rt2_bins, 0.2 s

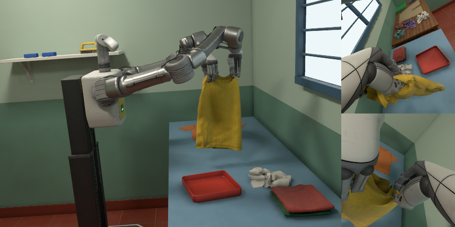R 724 -89 1269, 0 0 -100, 25 97 0, 3, tips 18 44 132, 25 63 135, 6 64 135, -11 58 131. L 595 -92 1259, 0 1 -100, -37 93 1, 2, tips 17 -43 133, 24 -61 135, 6 -62 135, -11 -57 131. Base. Camera 396 -1816 1482, 0 98 -22, 100 -1 -7

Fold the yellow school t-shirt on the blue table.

0 130 133 127 127 128 128 255 128 128 128 128 128 128 128 128 128 128 128 128 130 133 128 127 128 128 255 128 128 128 128 128 128 128 128 128 128 128 128 142 161 128
